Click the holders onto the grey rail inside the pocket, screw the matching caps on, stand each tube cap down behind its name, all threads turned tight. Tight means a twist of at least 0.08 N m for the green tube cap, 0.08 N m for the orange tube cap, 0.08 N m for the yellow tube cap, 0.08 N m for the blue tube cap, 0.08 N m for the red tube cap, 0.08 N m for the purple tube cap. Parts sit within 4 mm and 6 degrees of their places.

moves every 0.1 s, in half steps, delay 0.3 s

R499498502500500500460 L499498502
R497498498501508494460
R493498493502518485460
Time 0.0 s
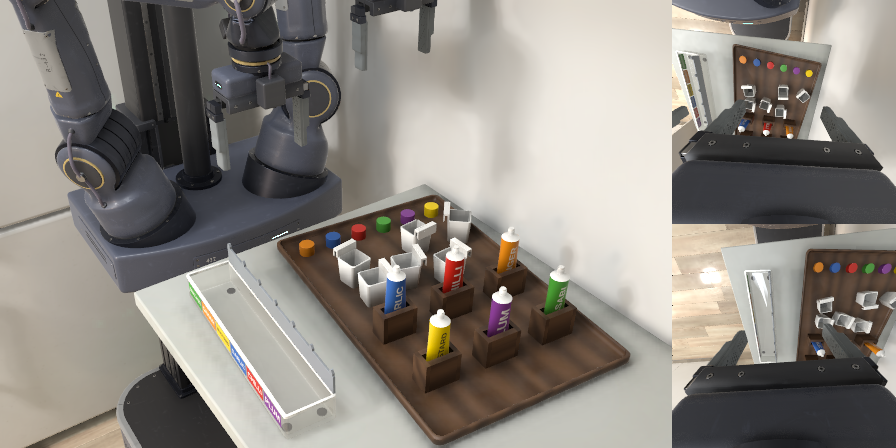C533 R474630491500600500584500555110e399569515 L521614537500600500584500555110e481567604

R486496484509536470500
R482490475515554456500
R478488468523562446460
R476486467532564444460
R476484467541564445460
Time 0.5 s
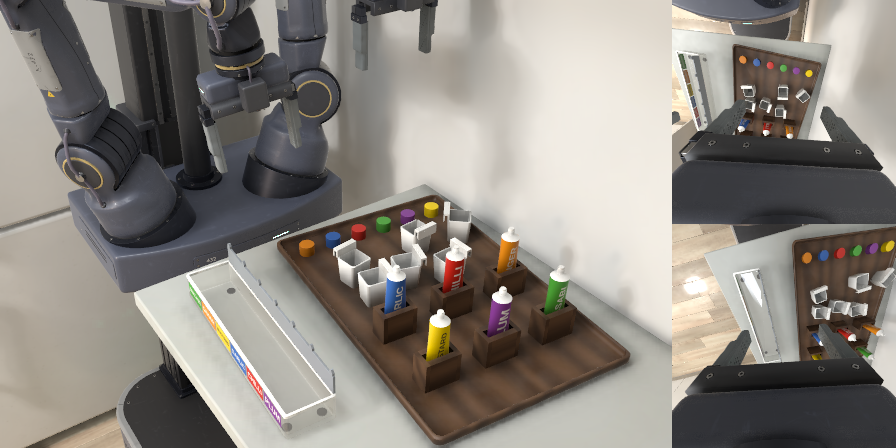C533 R472629488516599503592484537091e393569516 L521614537500600500584500555110e481567604

R478484468546558448470 L499500502
R477482465552554450500
R476480467556548450500
R474480466563544450500
R473480467566536449500
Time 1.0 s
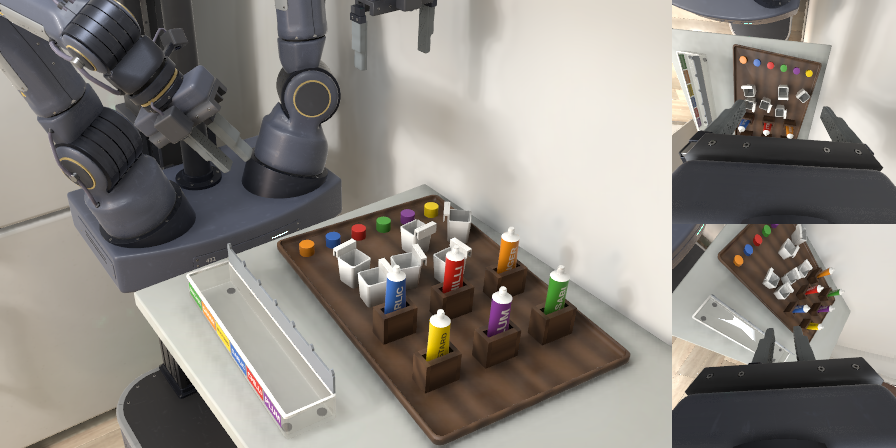C533 R466626479565575510575440471025e372572525 L521614537500600500584500555110e481567604

R471478466571530449500
R471476466574524451500
R471476463577516451500
R468476464577508451500
R470478468563502459500
